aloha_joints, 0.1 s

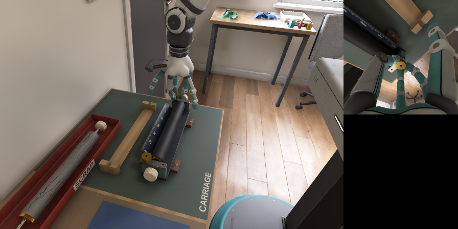R joints 14 37 110 0 33 91, 542 -118 83, -1 0 -100, -25 -97 0, 20, tips 0 -17 146, 89 -29 145, 11 14 145, -11 15 146, -89 -29 145. Torso joints 727. Base. Camera 398 515 495, 19 -77 -61, -96 -27 4
[0.241, 0.644, 1.921, -0.002, 0.581, 1.585, 0.13, 0.000, -0.017, 0.146, 0.089, -0.029, 0.145, 0.011, 0.014, 0.145, -0.011, 0.015, 0.146, -0.089, -0.029, 0.145, 0.727, 0.000, 0.000, 0.000]

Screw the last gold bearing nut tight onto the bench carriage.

[0.242, 0.642, 1.924, -0.003, 0.573, 2.047, 0.03, 0.000, -0.008, 0.141, 0.089, -0.029, 0.145, 0.005, 0.008, 0.140, -0.006, 0.007, 0.142, -0.089, -0.029, 0.145, 0.727, 0.000, 0.000, 0.000]
